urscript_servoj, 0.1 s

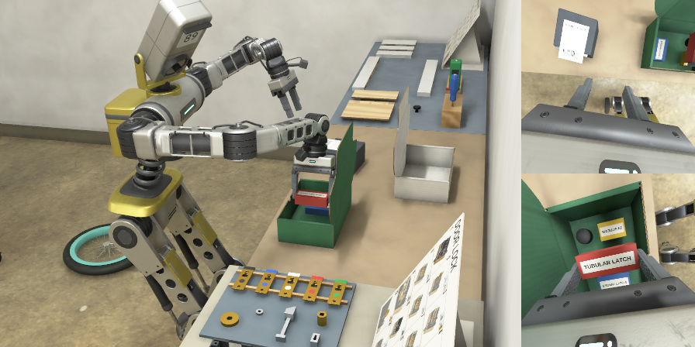R joints 93 7 -101 72 -89 95 -24, 487 -47 97, -2 -26 -96, -100 4 1, 94. L joints 103 73 -79 133 -87 92 -130, 367 252 238, 33 -6 -94, -17 -98 0, 55. Torso joints 375. Base. Camera 833 -1593 989, -27 85 -46, 96 28 -6
servoj([1.6267, 0.1222, -1.7652, 1.2512, -1.5599, 1.6586, -0.4115]) # right
rq_move(37) # right
servoj([1.7956, 1.2690, -1.3734, 2.3151, -1.5105, 1.6090, -2.2617]) # left
rq_move(127) # left
set_torso([0.375])
set_base([0.000, 0.000, 0.0000])

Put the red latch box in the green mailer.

servoj([1.5519, 0.0852, -1.8028, 1.1916, -1.6105, 1.5898, -0.4186]) # right
rq_move(44) # right
servoj([1.7951, 1.2704, -1.3733, 2.3156, -1.5101, 1.6076, -2.2626]) # left
set_base([0.000, 0.000, -0.0004])
